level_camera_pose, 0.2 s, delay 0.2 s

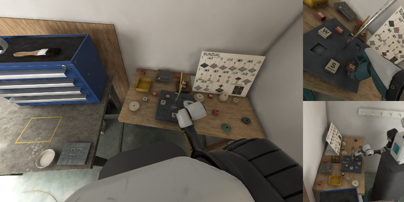R 219 623 337, 3 100 -4, 21 3 98, 16, tips 16 25 124, 16 66 125, 7 45 63, -10 43 56, -22 42 51. Base. Camera 679, 0 82 57, 100 0 0
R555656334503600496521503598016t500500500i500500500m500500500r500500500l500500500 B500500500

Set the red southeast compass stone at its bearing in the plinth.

R555657334501600499521500598001t502520495i502482494l501500500
